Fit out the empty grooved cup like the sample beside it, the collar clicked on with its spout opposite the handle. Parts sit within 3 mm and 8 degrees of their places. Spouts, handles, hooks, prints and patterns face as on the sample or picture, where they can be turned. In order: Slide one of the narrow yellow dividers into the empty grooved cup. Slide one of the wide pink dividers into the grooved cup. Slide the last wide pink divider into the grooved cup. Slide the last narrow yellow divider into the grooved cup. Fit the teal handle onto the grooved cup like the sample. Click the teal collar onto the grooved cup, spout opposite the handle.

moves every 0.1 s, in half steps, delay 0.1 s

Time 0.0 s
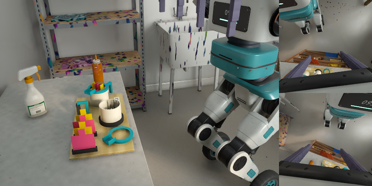C528 R530549526500600500543500410128e536496599 L555549447500600500543500410128e625496422

hold
B504500495
B515500483
B530499467
L494502500 B544498452
R496502502 L494502500 B553497442
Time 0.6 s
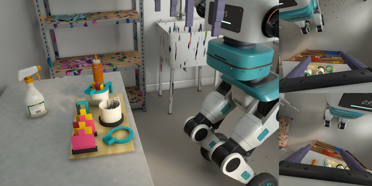C528 R522549529500600500537500407128e533496601 L541549448500600500537500407128e613496420

B556497437
L499500501 B556497437
B551497442
B543498451
B531499465
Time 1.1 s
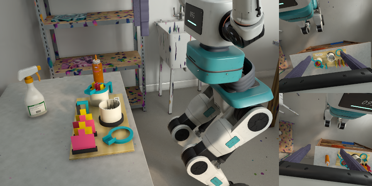C528 R495550543500600500514500401128e523496611 L495549460500600500514500401128e559496416

B516499481
L504500498
R504498498 L506498497
hold
hold
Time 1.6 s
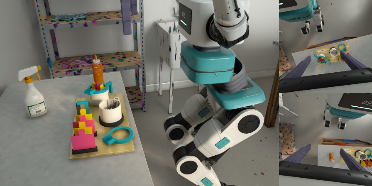C528 R491549546500600500509500400128e521496614 L487549464500600500509500400128e543496417

hold
hold
hold
L497504497500504500460
L493510493500508500460
L481526482500522500460
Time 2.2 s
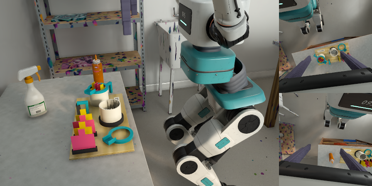C528 R490549546500600500509500400128e521496614 L486549463500600500508500400128e543497416

L468540473500536500500
L458554463500546500500
L450562456500554500460e474538478
L447566454500558500460e474538481
L447568454499560501460e472542483
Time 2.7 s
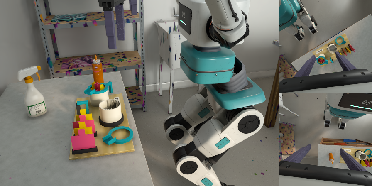C528 R490549546500600500509500400128e521496614 L477561455501600500473501404088e537505412

L447568454499560501460e473544485
L447566454499558501473e474542490
L447566454500558503500e474540492
L449566455501560501500e473540494
L449570455500560500500e472540498
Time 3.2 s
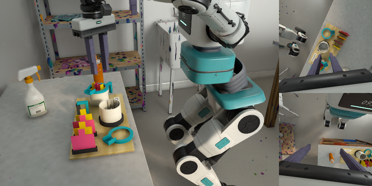C528 R490549546500600500509500400128e521496614 L462580442500600500425500433035e529517408

L449574455499558501500
L453586462499552501500
L464594469500542503500
L477578478500526503500
L488552489499514501500e493516502
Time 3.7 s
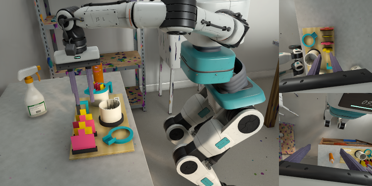C528 R490549546500600500509500400128e521496614 L450602431501600500403501478035e521530408

L496524499e497502503
hold
L500500500
hold
L500500500500500500490
hold
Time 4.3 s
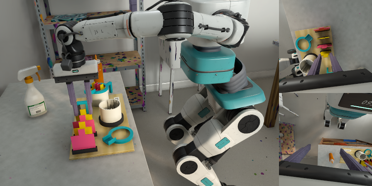C528 R490549546500600500509500400128e521496614 L448609430500600500401500484035e520532408

L497500500501498501479
hold
L500500500500500500500
hold
L500498500500500500496
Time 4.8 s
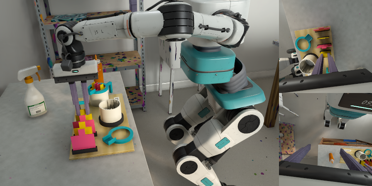C528 R490549546500600500509500400128e521496614 L448609430500600500401500483018e520532408

L500488500
L500474500
L501452501500498500500
L506434503500494500500
L517432508500482500500
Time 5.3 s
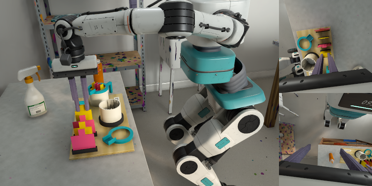C528 R490549546500600500509500400128e521496614 L448604430500600500402500483018e520530408

L529442513501468499500e524466495
L540464518503454500500
L546484524503444500500
L549496524503440500500
L552500524503438500500e536488479
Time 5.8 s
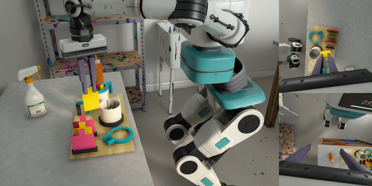C528 R490549546500600500509500400128e521496614 L457591434499600501413499450018e528523405

L552500524503438500500e536486482
L549500524501440501500e533488485
L542500520501448501500e529492486
L535500516503458500500e521496489
L522500509501472499500e514496494
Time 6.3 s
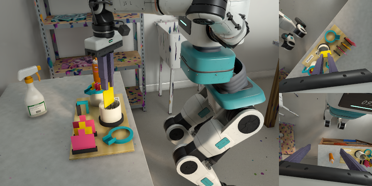C528 R490549546500600500509500400128e521496614 L470591440496600501453499412018e537520400

L512502505500486500500
hold
hold
hold
L500504500501498499500
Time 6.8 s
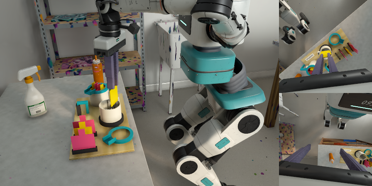C528 R490549546500600500509500400128e521496614 L473591442495600501465500406018e539520399

L501508501
L500512500
L500516500e498514493
L500526500e495524490
L501536499e494524492
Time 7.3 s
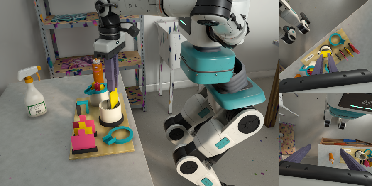C528 R490549546500600500509500400128e521496614 L473594442496600502466500406018e538522399

L500548500
L500554500
L500550500
L500540500
L500522500
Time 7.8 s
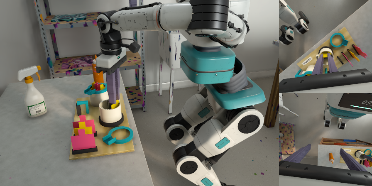C528 R490549546500600500509500400128e521496614 L473606442496600502466500406018e536528397

hold
hold
L500502500500500500512
hold
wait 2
L500498500
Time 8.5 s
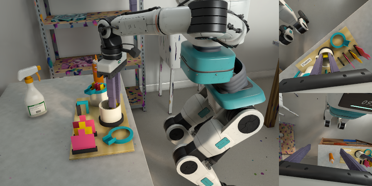C528 R490549546500600500509500400128e521496614 L473609442496600502466500406030e536529397

L500486500
L500474500500500500503
L499472499500502500500
L494474495500508500500
L482484484499522499500e495492506
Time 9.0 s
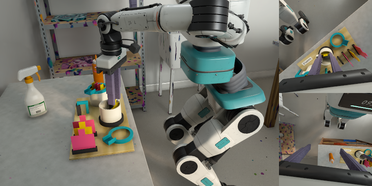C528 R490549546500600500509500400128e521496614 L473605442496600502465500406033e537528397

L469496474499538499500e486498509
L459502465500552497500e481508509
L452502455499562499500e475510512
L446500452497568500500
L446498452497570500500
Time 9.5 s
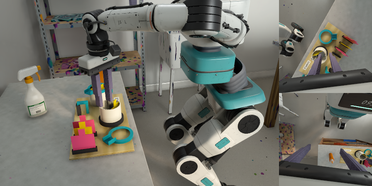C528 R490549546500600500509500400128e521496614 L464603433499600502432501427033e533528399

L447500454496568499500
L452502458497562500500
L464510469497548500500
L477518478496532502500
L487528488497516503500e490506505
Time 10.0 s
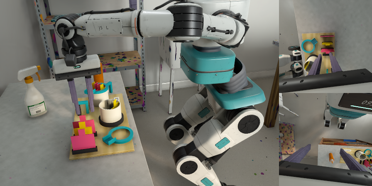C528 R490549546500600500509500400128e521496614 L451604422501600501403501476033e524532404

L496534496
L499522499
L500508500500500500500
hold
hold
L500500500500500500481
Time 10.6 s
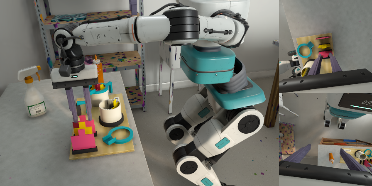C528 R490549546500600500509500400128e521496614 L450610421500600500401500483033e523534405

hold
hold
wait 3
L500498500
L500488500
L500472500
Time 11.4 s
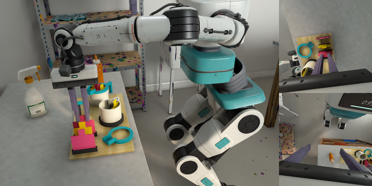C528 R490549546500600500509500400128e521496614 L450610420500600500401500483018e523534405

L501450501500498500500
L506434505500492500500
L513432515500480500500e511468502
L522442523501468499500e516468501
L531464534503454500500e524476492
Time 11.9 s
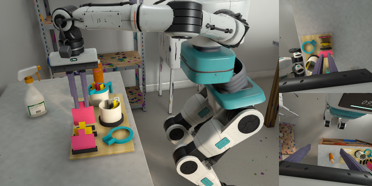C528 R490549546500600500509500400128e521496614 L451596422500600500403500476018e525529405

L538486541503444500500e531484485
L543498545503440500500e526486486
L541500547503438500500
L541500547501438501500
L541500544501440501500
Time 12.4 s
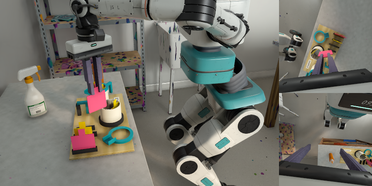C528 R490549546500600500509500400128e521496614 L461591433498600501428500431018e531524402

L535500538503448500500
L527500530503458500500e513488498
L518500519501472501500
L510500510501486501500
hold
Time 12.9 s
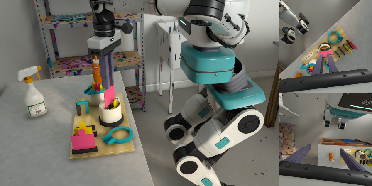C528 R490549546500600500509500400128e521496614 L470591443496600501464499407018e535521401

hold
hold
L499504501500498497500
L499510501
L500514500
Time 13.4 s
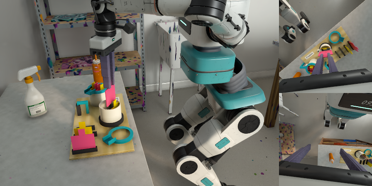C528 R490549546500600500509500400128e521496614 L470591443496600502466500406018e535521401

L501518501
L500526500
L500536500
L500548500
L500554500e493512499
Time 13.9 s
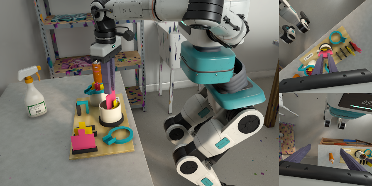C528 R490549546500600500509500400128e521496614 L470598443497600501466500406018e534524400

L500550500
L500540500
L501522499
L500506500
hold
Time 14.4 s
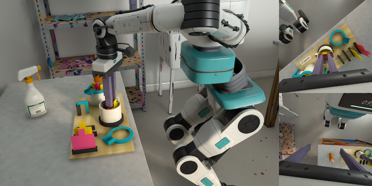C528 R490549546500600500509500400128e521496614 L470609443497600502466500406018e533527400

hold
L500504500500498500512
hold
L500504500500500500500
L500502500
L500492500
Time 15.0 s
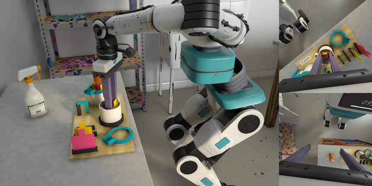C528 R490549546500600500509500400128e521496614 L470609443497600502467500406030e533527400

L500482500
L500474500500500500503
L500470500
L497476494500504500500
L492488485500512500500
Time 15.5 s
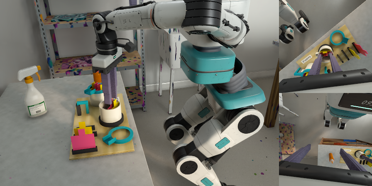C528 R490549546500600500509500400128e521496614 L470604443497600502467500406033e534526400

L486498465499526499500
L477500446499542499500
L471500429499552499500e500512494
L466502419499560499500e497512497
L464500415499564499500e492514500
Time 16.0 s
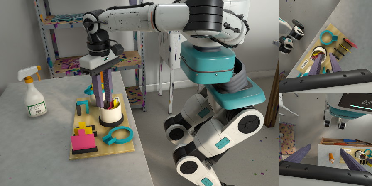C528 R490549546500600500509500400128e521496614 L465603431498600502440500420033e534528398

L463500414497566500500e486514503
L463500416497564500500
L466500422497560500500
L472506436496550502500
L480516457496534502500
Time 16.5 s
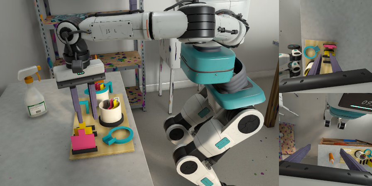C528 R490549546500600500509500400128e521496614 L456603408501600502406501467033e530532400

L489526476497518500500
L495534490499508501500
L497528497
L500512500
hold
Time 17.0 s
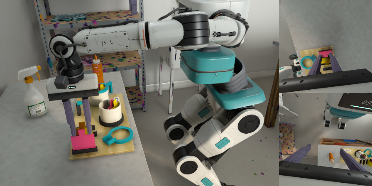C528 R490549546500600500509500400128e521496614 L453609402500600500401500484033e528536400

hold
hold
L500500500500500500481
hold
hold
hold
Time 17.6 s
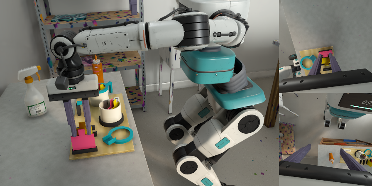C528 R490549546500600500509500400128e521496614 L453610402500600500401500484020e528536400

hold
hold
L500494500
L500480500
L500458500e500478506
L500434500e499468510
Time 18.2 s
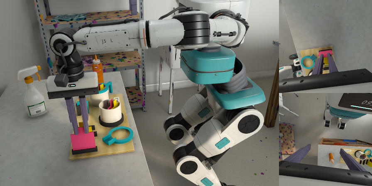C528 R490549546500600500509500400128e521496614 L453607402500600500401500484018e528536400

L503422511500492500500
L509420528500480500500
L516434548501466499500
L524458568503452500500
L527480583503442500500e518476498
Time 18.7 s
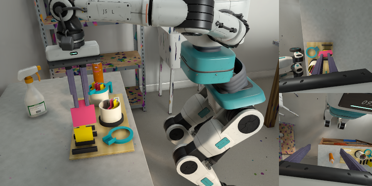C528 R490549546500600500509500400128e521496614 L455588410499600500406500465018e530527402

L530494588503436500500e516476501
L530500591503434500500e511480502
L529502590504434501500e507482504
L527504583504438501500
L525512573504446501500
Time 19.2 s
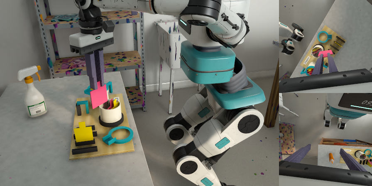C528 R490549546500600500509500400128e521496614 L463586434497600501443499418018e533521402

L518520555503460500500
L510524531501476501500
L505522513500490500500
hold
hold
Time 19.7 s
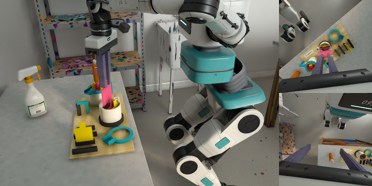C528 R490549546500600500509500400128e521496614 L467591444496600501466500406018e533520403

hold
hold
L500504500
L499508501503498500500
L499512501
L499514499500500500500
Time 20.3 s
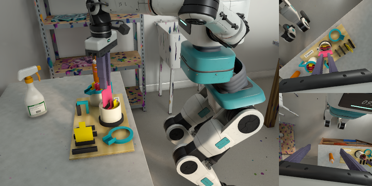C528 R490549546500600500509500400128e521496614 L467592444497600502467501406018e532521403

L500524500e499502501
L500536500e497506500
L500548500e494514497
L500554500e493518496
L500550500
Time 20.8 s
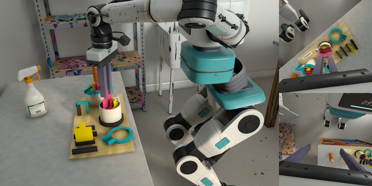C528 R490549546500600500509500400128e521496614 L466602444497600502467500406018e531523403

L500540500
L500522500e497516494
hold
hold
hold
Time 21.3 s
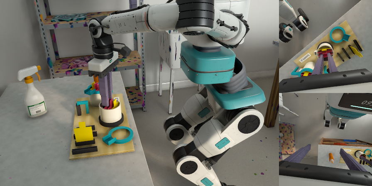C528 R490549546500600500509500400128e521496614 L466609444496600502467500406018e530527402

hold
L500502500500500500512
hold
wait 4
L500492500
L500480500
